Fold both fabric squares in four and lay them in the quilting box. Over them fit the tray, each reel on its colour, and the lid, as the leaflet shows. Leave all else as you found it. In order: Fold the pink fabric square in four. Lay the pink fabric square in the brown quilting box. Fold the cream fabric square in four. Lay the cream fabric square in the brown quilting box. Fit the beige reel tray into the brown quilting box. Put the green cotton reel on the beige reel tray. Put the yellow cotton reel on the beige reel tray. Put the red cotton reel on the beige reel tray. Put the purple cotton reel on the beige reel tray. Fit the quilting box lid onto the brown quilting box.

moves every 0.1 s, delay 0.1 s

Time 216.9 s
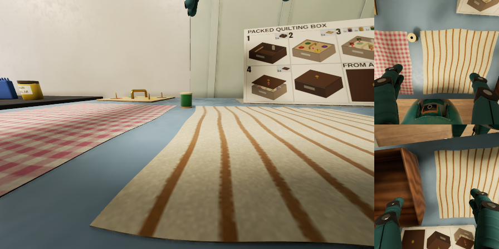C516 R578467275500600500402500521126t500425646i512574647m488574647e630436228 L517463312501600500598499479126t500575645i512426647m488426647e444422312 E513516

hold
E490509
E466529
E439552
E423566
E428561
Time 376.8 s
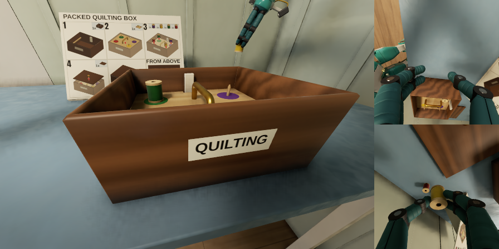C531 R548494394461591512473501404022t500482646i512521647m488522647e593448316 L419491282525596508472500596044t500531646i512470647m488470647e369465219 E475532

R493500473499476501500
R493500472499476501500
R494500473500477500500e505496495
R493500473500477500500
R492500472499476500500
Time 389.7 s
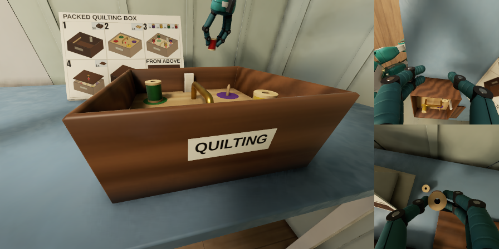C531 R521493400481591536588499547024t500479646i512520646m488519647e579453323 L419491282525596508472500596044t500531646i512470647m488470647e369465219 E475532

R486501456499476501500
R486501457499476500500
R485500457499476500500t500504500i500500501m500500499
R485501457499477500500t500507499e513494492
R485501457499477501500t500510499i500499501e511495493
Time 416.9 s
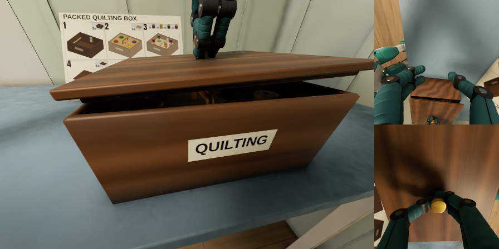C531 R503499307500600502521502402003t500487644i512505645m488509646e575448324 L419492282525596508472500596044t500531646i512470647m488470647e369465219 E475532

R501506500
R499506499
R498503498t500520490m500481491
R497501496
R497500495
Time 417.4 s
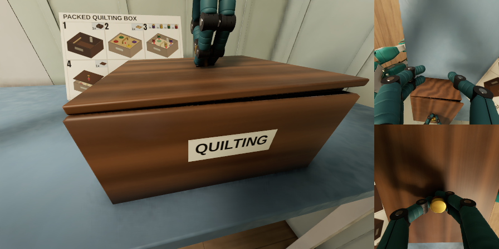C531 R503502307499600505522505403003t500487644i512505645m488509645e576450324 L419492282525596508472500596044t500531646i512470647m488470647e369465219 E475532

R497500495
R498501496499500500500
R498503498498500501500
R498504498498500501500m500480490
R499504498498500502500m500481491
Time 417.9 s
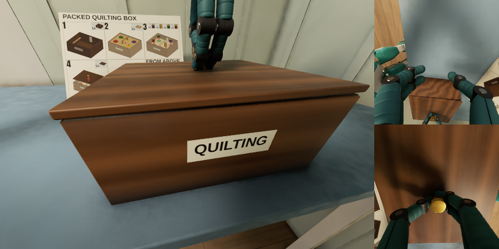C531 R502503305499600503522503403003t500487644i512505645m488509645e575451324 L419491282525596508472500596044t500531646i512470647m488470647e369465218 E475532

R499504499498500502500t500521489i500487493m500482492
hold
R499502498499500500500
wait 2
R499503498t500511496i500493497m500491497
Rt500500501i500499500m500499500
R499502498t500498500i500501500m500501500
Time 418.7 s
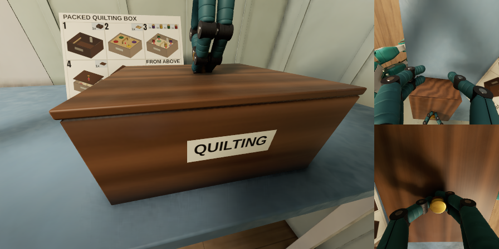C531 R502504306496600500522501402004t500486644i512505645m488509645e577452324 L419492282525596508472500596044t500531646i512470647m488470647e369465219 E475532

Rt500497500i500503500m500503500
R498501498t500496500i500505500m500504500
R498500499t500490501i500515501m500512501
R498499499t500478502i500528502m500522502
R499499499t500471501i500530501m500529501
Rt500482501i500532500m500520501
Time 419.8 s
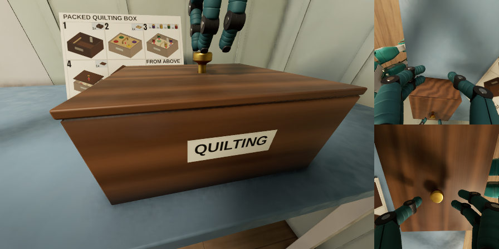C531 R503495305496600500522500402062t500463645i512547645m488537646e577448324 L419491282525596508472500596044t500531646i512470647m488470647e369465219 E475532

R537483500
R549492500
R554496499
R554496499i500499500
R549497499
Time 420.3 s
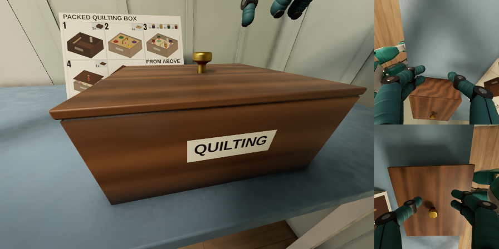C531 R525488305496600500522501402056t500463645i512536646m488536646e599442311 L419491282525596508472500596044t500531646i512470647m488470647e369465219 E475532

R542498499
R530498499
R518499500500500499500
R508500500
hold
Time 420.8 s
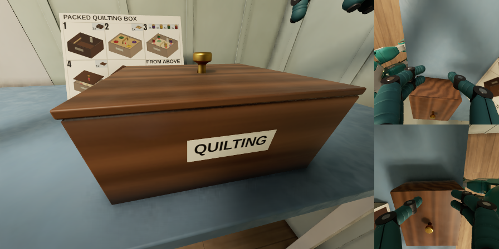C531 R542487305496600500522501402056t500463645i512536646m488536646e617436289 L419491282525596508472500596044t500531646i512470647m488470647e369465219 E475532

hold
hold
hold
hold
hold
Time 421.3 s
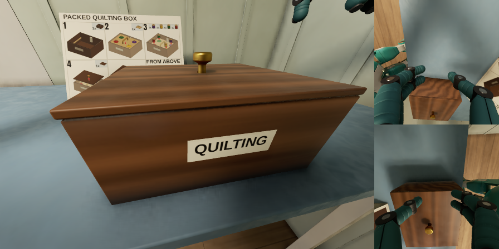C531 R543487305496600500522501402056t500463645i512536646m488536646e618435288 L419491282525596508472500596044t500531646i512470647m488470647e369465219 E475532

hold
hold
hold
hold
hold
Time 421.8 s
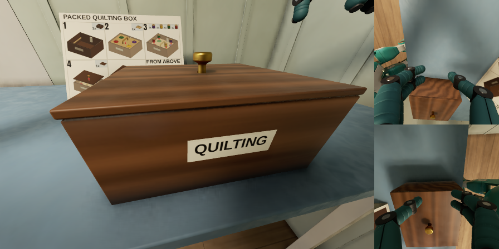C531 R543487305496600500522501402056t500463645i512536646m488536646e618435288 L419491282525596508472500596044t500531646i512470647m488470647e369465219 E475532

done
